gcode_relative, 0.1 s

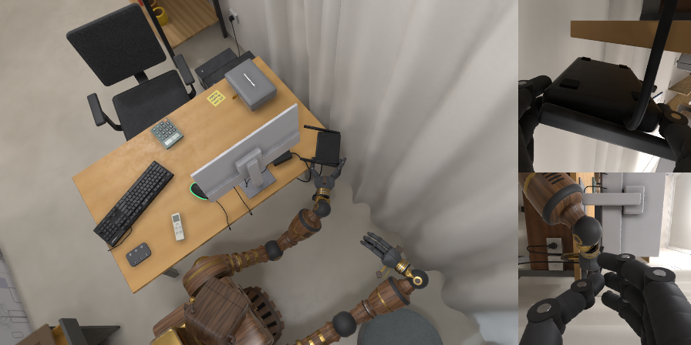R 700 -73 872, -21 98 -3, -8 1 100, 0, tips 0 -9 145, 23 2 146, 0 6 147, -23 2 146. L 807 316 812, 69 73 -4, -73 69 -2, 104, tips 0 59 146, 23 -60 146, 0 -63 147, -23 -81 144. Camera 307 -181 2428, 13 37 -92, 81 -57 -12

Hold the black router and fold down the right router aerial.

T1 G91 G1 X0.0 Y0.0 Z0.0 A0.0 B0.0 C0.0 S0.1
T2 G91 G1 X1.9 Y3.8 Z1.0 A-0.5 B-0.9 C3.7 S89.6
